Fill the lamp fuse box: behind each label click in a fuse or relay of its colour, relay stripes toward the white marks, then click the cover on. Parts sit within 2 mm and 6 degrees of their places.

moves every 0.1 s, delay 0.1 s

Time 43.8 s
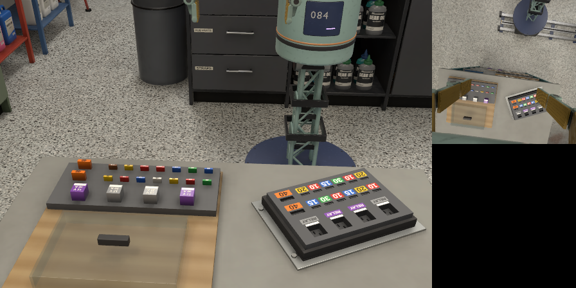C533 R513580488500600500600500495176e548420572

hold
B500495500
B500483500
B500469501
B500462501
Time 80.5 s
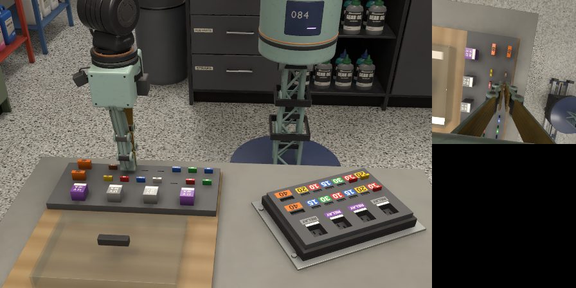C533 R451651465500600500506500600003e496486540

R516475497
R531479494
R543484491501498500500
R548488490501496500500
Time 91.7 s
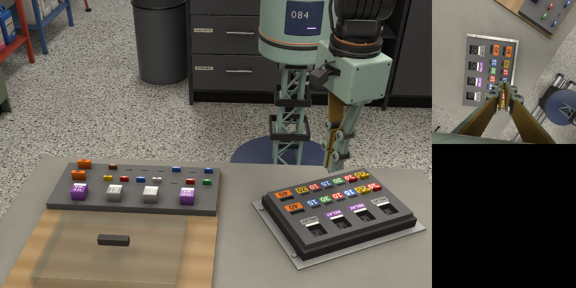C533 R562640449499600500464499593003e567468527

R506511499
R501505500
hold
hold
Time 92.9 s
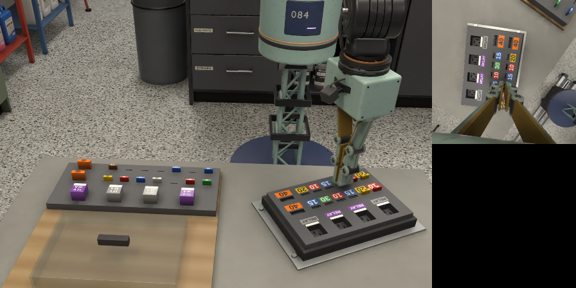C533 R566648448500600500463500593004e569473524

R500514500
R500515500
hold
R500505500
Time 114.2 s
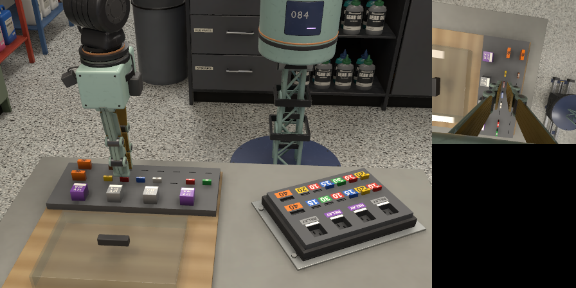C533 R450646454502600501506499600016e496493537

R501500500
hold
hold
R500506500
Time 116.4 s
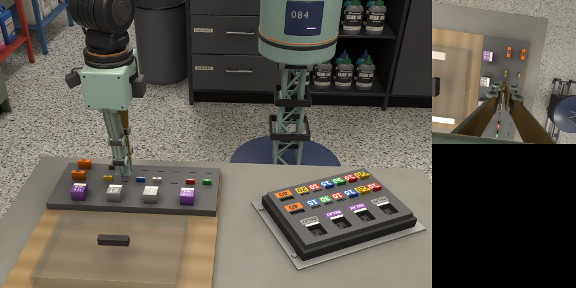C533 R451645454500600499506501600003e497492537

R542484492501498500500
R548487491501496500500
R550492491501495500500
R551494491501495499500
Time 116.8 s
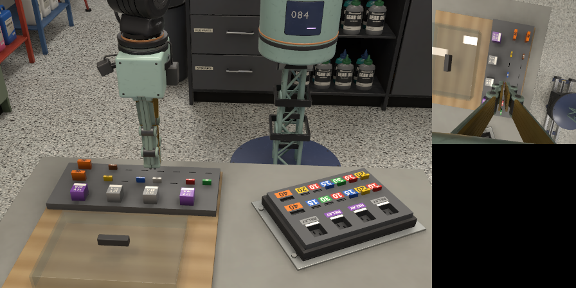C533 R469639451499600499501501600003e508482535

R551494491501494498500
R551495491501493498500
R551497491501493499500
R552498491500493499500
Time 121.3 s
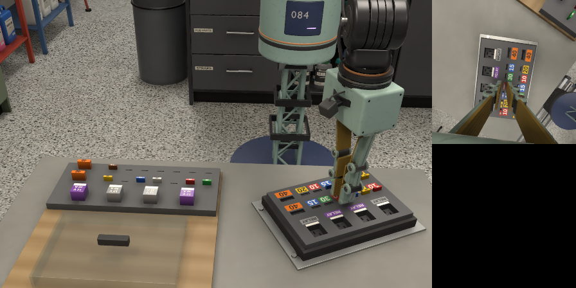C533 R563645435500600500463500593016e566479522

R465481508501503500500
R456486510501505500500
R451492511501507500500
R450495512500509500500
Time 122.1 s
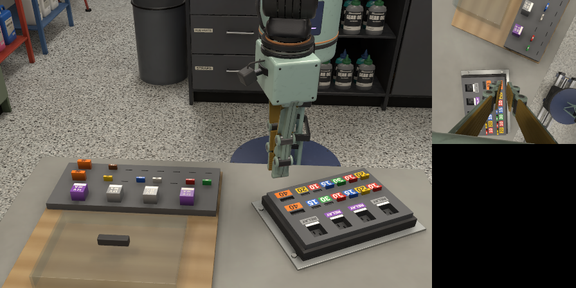C533 R528637443501600500481500598016e545472528

R450503511500510501500
R450505511500510501500
R451507511501509501500
R453509511500508501500
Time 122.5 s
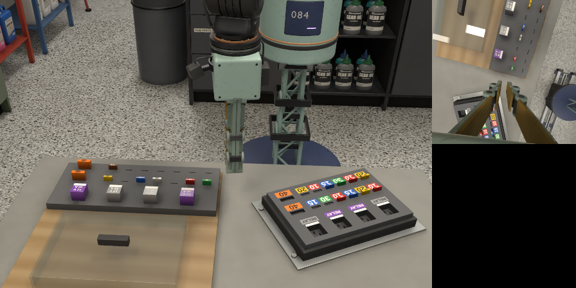C533 R504638448501600500498500600016e527474531

R459513509500506501500
R467515507500504501500
R479515505
R491513503
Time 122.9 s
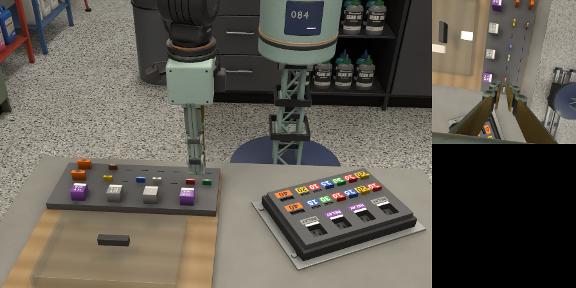C533 R488643451501600500506500600016e519479532

R498508500
hold
hold
hold
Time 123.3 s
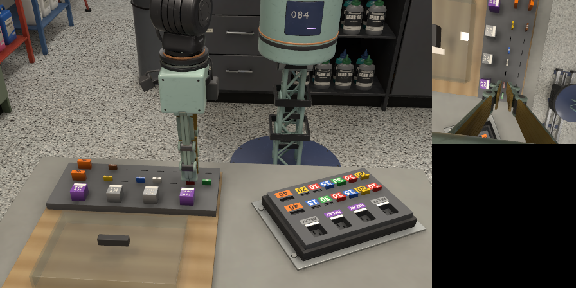C533 R486647452501600500506500600016e517481531

R500505500
R500511500
R500512500
R500507500
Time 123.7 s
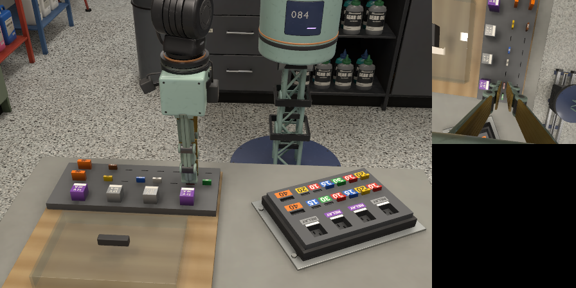C533 R486650452500600500506500600016e517484530

R500502500
hold
hold
R500500500500500500484
hold
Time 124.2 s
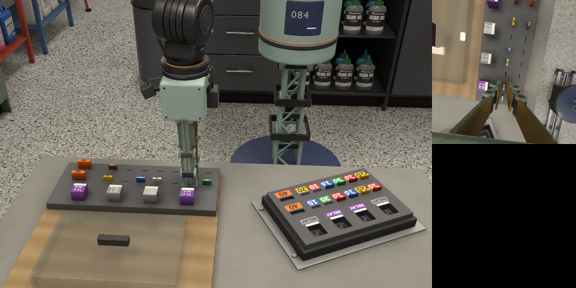C533 R486651452500600500506500600016e517484530

hold
hold
hold
hold
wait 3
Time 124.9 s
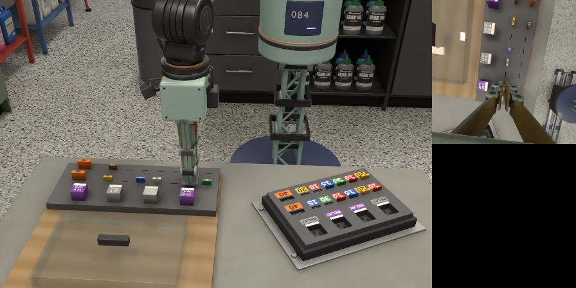C533 R486651452500600500506500600004e517484530

hold
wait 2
R500490500
R502480499
R514473498500499500500
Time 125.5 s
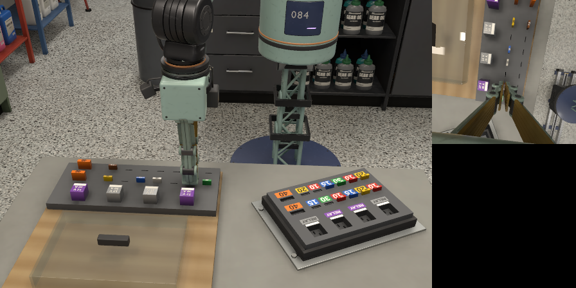C533 R486650452500600500506500600003e517483531

R527476497500497500500
R540480495501495501500
R547486493501493500500
R550492491501490500500
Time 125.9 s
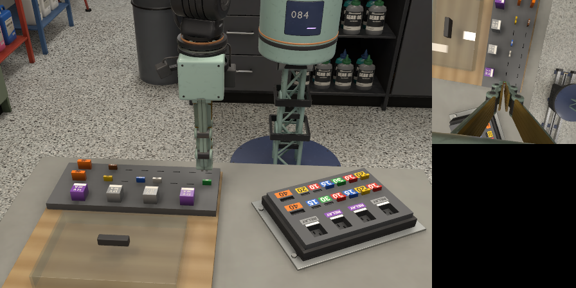C533 R496639451500600499502501600003e525473532

R550494492501489499500
R550495492501488499500
R551498492500488499500
R551501492500488499500
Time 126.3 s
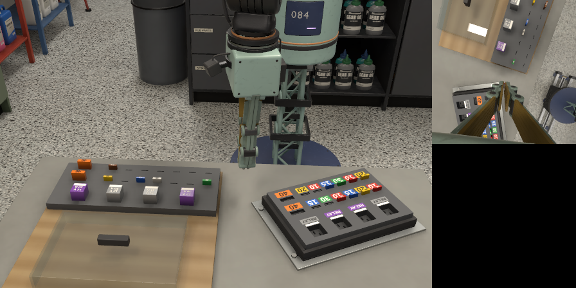C533 R518636447499600500486500599003e539470530

R550503492500489499500
R549506493500490499500
R547509493500492499500
R538513494500494498500
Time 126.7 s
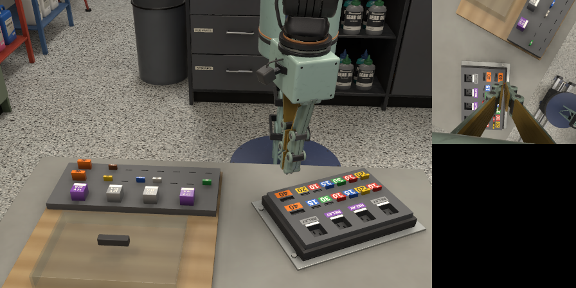C533 R540638444499600500469499595003e553470527

R527516496500496498500
R514515498
R505511499
R500505500
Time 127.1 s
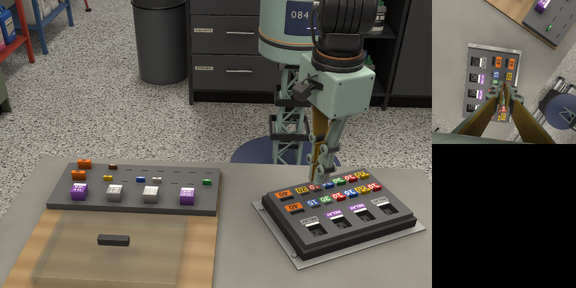C533 R553644442499600501463499593003e560475524

hold
hold
hold
R500504500
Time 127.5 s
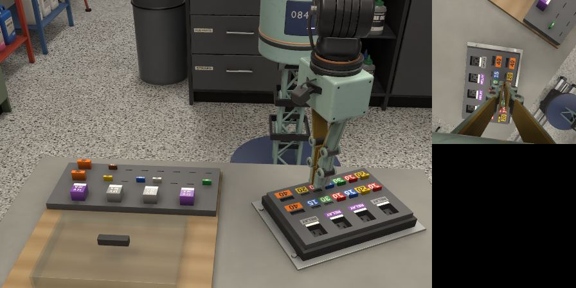C533 R553645442500600500463500593003e560475524

R500507500
R500508499
R500507500
R500508500
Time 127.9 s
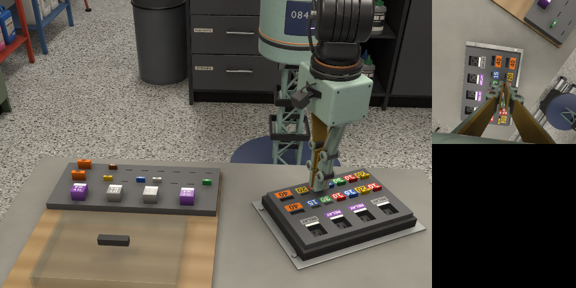C533 R552647442500600501463499593003e560477523

R500510500
R500512500
R501514500
R501514500
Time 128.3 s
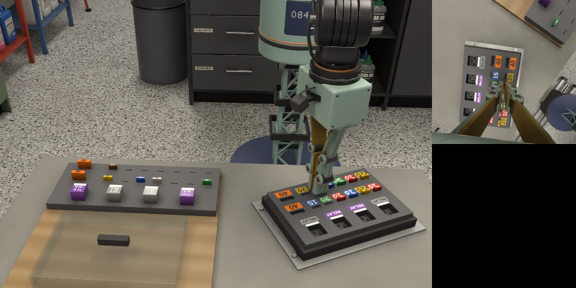C533 R552649442500600500463500593003e560478522

R501513500
R500507500
R500501500
R501499500
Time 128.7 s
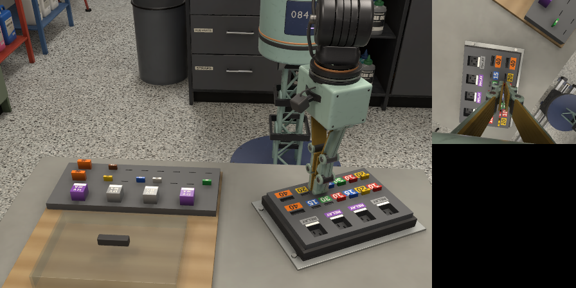C533 R552649442500600500463500593003e560478522

hold
hold
R500499500500500500510
hold
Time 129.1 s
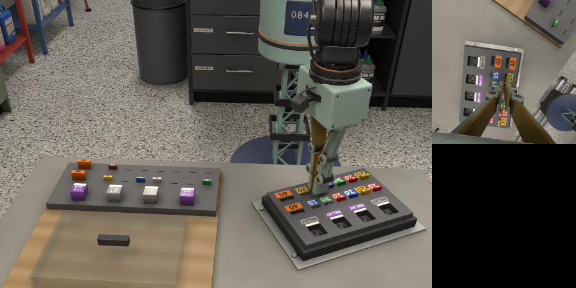C533 R552649442500600500463500593003e560478523

hold
hold
R500496500
R500489500
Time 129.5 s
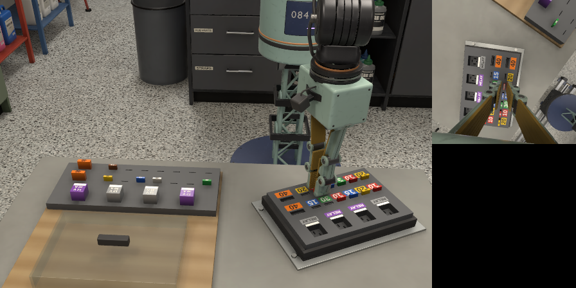C533 R553648442500600500463500593016e560477523

R493481501500501500500
R479477504500502500500
R464479506500505500500
R453486508500509499500
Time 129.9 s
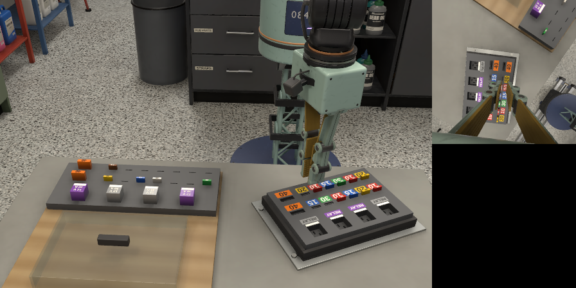C533 R544639444499600499467500594016e555471526

R448493508501511499500
R447496509501513500500
R447499509501514501500
R447502509500514501500
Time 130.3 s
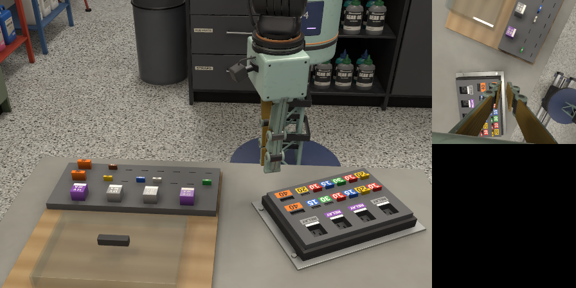C533 R524637447501600500483500598016e544470529

R449506508500513501500
R450509508500512501500
R457514507500509501500
R467518506500506501500
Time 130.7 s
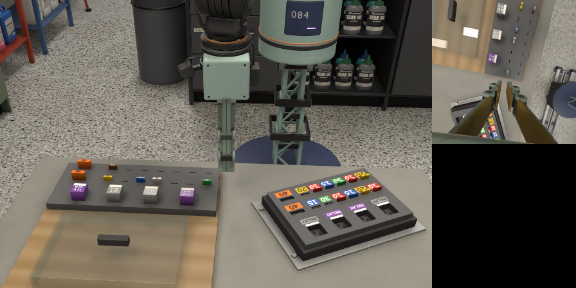C533 R502640450501600500501500600016e530473531

R480517503500504502500
R491514501
R498509501
hold
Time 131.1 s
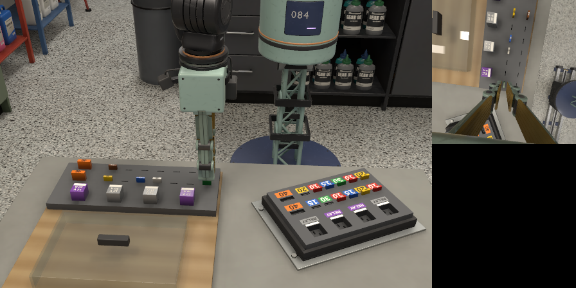C533 R495647451501600501506499600016e523479530

R501500500
hold
hold
hold
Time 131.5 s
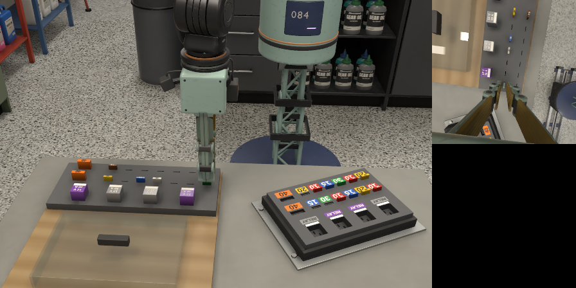C533 R495647451500600500506500600016e523479530

R500505500
R500511500
R500511500
R500507500
R500503500
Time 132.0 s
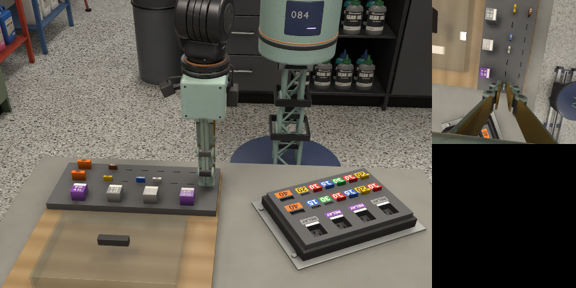C533 R495651451500600500506500600016e523482529

hold
hold
R500500500500500500484
hold
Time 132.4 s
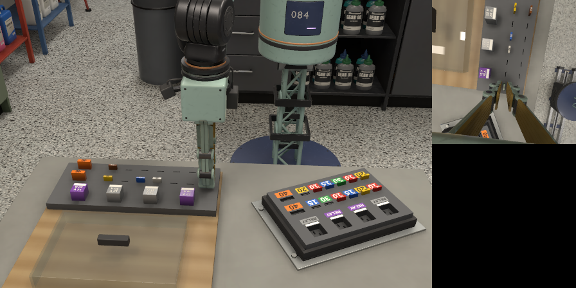C533 R495651451500600500506500600016e523482529

R500500500
hold
hold
hold
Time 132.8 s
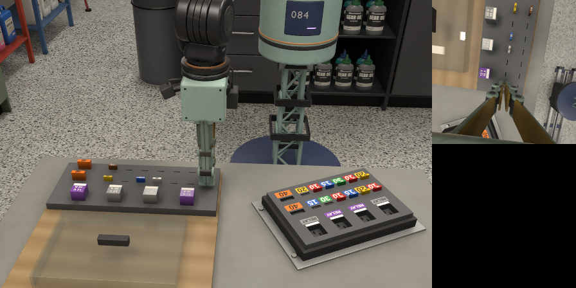C533 R495651451500600500506500600004e523482529

hold
hold
R500490500
R502480499
R512473497500498500500
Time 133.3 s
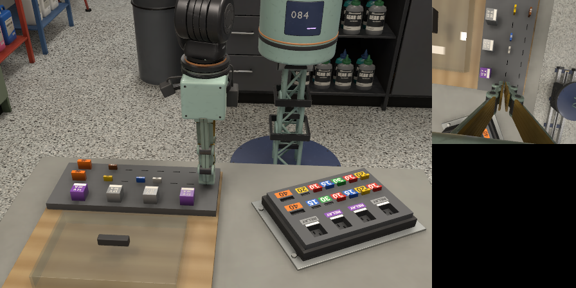C533 R495649451500600500506500600003e523481529

R525475492500497500500
R537480489501495500500
R543486486501492500500
R546491484501490499500
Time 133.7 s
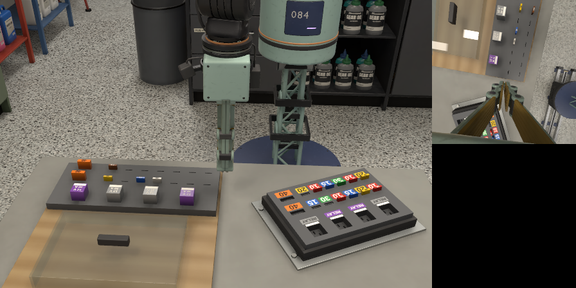C533 R509638447499600500498500600003e534473530

R547494485500489499500
R547496485500489499500
R547498485500488499500
R547501485500488499500
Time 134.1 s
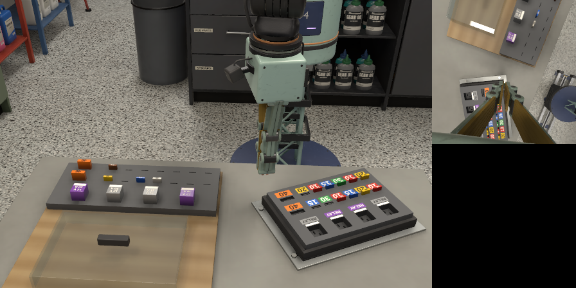C533 R530636440499600501481499598003e547473527

R546504485499489499500
R545506485499490499500
R543509486499492499500
R535513489499494499500
